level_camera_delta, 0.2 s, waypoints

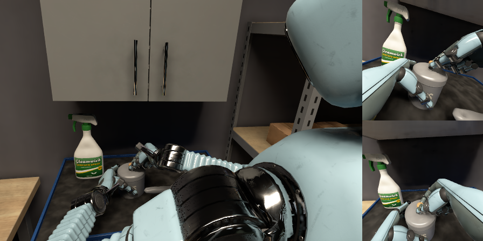R -136 463 714, -66 75 -4, -5 0 100, 0, tips 18 72 127, 16 104 127, 6 62 80, -9 61 60, -22 62 52. L -150 537 706, 70 58 42, 47 7 -88, 91, tips 16 -36 130, 25 -144 128, 6 -143 127, -11 -138 123, -28 -141 106. Camera 580, 3 36 93, 100 -8 0

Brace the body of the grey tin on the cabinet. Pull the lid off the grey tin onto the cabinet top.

R499494500500500500500t498511496i502484496m501500496r499501499l501500500 L500500500500500500485t500493501i499508501m500506501r500501500l500500500
